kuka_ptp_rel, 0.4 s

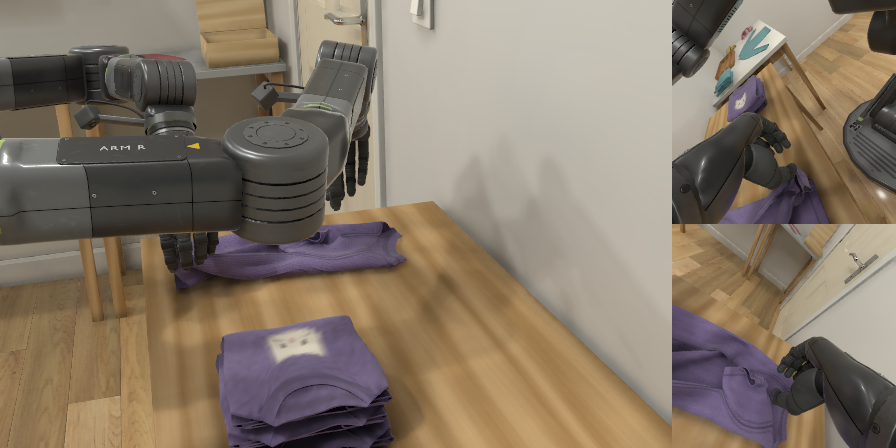R joints 94 16 -79 73 93 -62 -18, 580 50 86, 1 -1 -100, 30 95 0, 25, tips 15 26 124, 21 66 125, 4 66 126, -12 66 122, -28 68 109. L joints 90 37 -82 124 94 -60 -15, 338 3 65, 0 0 -100, 17 99 0, 24, tips 15 -27 124, 21 -66 125, 4 -67 125, -13 -66 121, -28 -69 110. Torso joints 180. Base. Camera 147 -993 489, 36 86 -37, 91 -40 -5

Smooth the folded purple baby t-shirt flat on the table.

R: PTP_REL {A1 -1.71, A2 5.76, A3 -1.35, A4 9.40, A5 -4.57, A6 2.62, A7 8.33}
R: GRIP(16.6)
R: SET_thumb({thumb_x 0.1, thumb_y 2.9, thumb_z -0.5})
R: SET_index({index_x 0.0, index_y -1.6, index_z -0.5})
R: SET_middle({middle_x 0.0, middle_y -1.7, middle_z -0.5})
L: GRIP(24.4)
